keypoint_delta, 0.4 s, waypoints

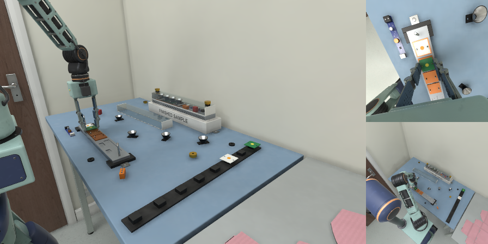R -403 309 868, 1 100 0, 79 -1 61, 39. Base. Camera 355, -2 34 94, 100 4 0

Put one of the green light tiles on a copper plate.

R500502500509500506491500493
